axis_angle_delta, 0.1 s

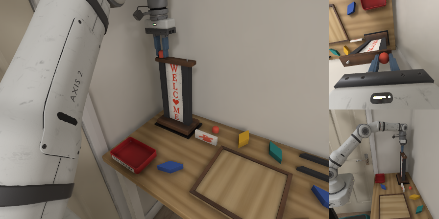R 703 228 327, 0 0 -100, 18 98 0, 27. Base. Camera 113 -180 526, 68 49 -54, 54 -84 -8

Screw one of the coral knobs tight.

position: 0.0 0.0 0.0; rotation: 0.00 0.00 -1.00 29.5; gripper: 0.0
base: 0.0 0.0 0.0
